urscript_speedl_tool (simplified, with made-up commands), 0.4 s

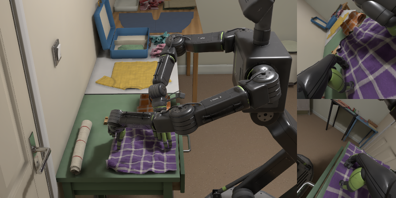R 52 1029 1424, 13 99 -1, -2 -1 -100, 45, tips 15 16 124, 24 77 125, 6 77 125, -9 40 66, -21 39 59. L -161 1032 1428, -14 99 4, 0 4 -100, 46, tips 15 -16 124, 23 -77 125, 7 -77 125, -10 -40 66, -22 -39 59. Base. Camera 1828, -2 50 87, 100 3 0

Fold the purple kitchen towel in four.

right: speedl(in_tool([0.002, -0.002, 0.021, 0.00, 0.00, 0.00]), a=5)
right: rq_move(134)
right: set_thumb([0.000, 0.000, 0.000])
right: set_index([0.000, 0.000, 0.000])
right: set_middle([0.000, 0.000, 0.000])
right: set_ring([0.000, 0.000, 0.000])
right: set_little([0.000, 0.000, 0.000])
left: speedl(in_tool([0.002, -0.001, 0.010, 0.00, -0.01, 0.00]), a=5)
left: rq_move(134)
left: set_thumb([0.000, 0.000, 0.000])
left: set_index([0.000, 0.000, 0.000])
left: set_middle([0.000, 0.000, 0.000])
left: set_ring([0.000, 0.000, 0.000])
left: set_little([0.000, 0.000, 0.000])
set_base([0.000, 0.000, 0.000])
